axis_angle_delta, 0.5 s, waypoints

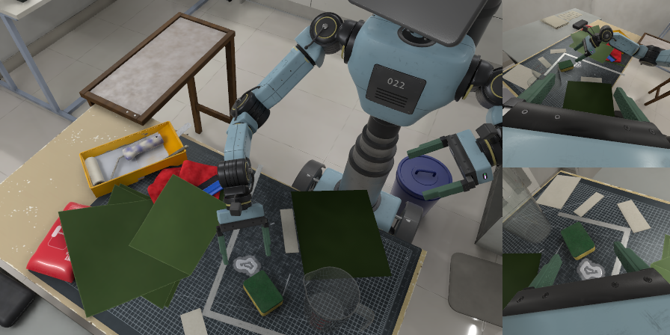R 650 -144 844, 57 51 -65, 69 -72 4, 98. L 388 140 1079, 48 -73 -49, -86 -49 -12, 110. Camera 1006 83 1762, -52 -31 -80, -51 86 0

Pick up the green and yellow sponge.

right position: 1.8 4.9 -1.0; rotation: 0.02 -0.15 0.99 7.2
left position: 0.0 0.0 0.0; rotation: -0.65 0.10 -0.76 0.1
